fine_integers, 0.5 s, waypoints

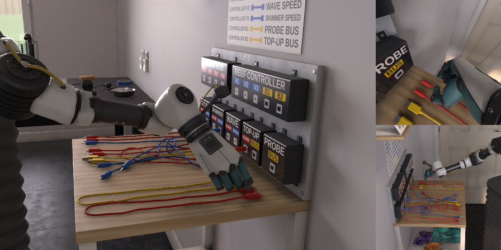R 367 -710 38, 46 -15 -87, -35 -94 -3, 13, tips 18 28 106, 18 66 108, 6 44 74, -10 41 66, -21 39 59. Base. Camera -252 -1156 373, 69 68 -26, 70 -71 1
36726,-71031,3768,29347,-5396,7659,1254,1758,2758,10629,1763,6647,10798,597,4378,7428,-972,4057,6564,-2097,3946,5944,0,0,0

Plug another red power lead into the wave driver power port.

38966,-71821,1958,29363,-9092,8364,1256,1740,2676,10706,1759,6685,10796,593,4385,7446,-974,4048,6523,-2158,3951,5889,-1,0,1
